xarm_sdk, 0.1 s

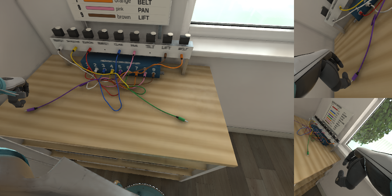R 433 -303 255, 16 23 -96, 76 59 27, 10, tips 17 29 106, 18 65 107, 6 44 74. L 270 582 55, -17 21 -96, -80 -60 1, 10, tips 18 -29 106, 17 -64 108, 7 -43 74. Base. Camera 183 28 447, 56 23 -79, 38 -92 0
right.set_servo_cartesian([432.5, -302.9, 255.2, 164.3, -4.6, 129.4])
right.set_gripper_position(92)
right.move_thumb(17.2, 29.0, 106.0)
right.move_index(18.0, 64.8, 107.4)
right.move_middle(6.2, 43.7, 73.7)
left.set_servo_cartesian([269.9, 581.8, 54.8, 179.3, 15.5, -53.0])
left.set_gripper_position(84)
left.move_thumb(17.6, -29.4, 106.5)
left.move_index(17.5, -64.4, 108.2)
left.move_middle(6.7, -43.4, 74.2)
base.move(0.0, 0.0, 0.0)

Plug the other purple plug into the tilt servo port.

right.set_servo_cartesian([432.6, -302.8, 255.0, 164.3, -4.6, 129.4])
right.set_gripper_position(96)
right.move_thumb(17.2, 28.9, 106.0)
right.move_index(18.0, 64.8, 107.3)
right.move_middle(6.2, 43.9, 73.3)
left.set_servo_cartesian([258.0, 583.4, 42.9, 179.5, 16.0, -47.4])
left.set_gripper_position(88)
left.move_thumb(18.1, -29.8, 106.5)
left.move_index(17.4, -64.1, 108.2)
left.move_middle(6.6, -43.6, 73.6)
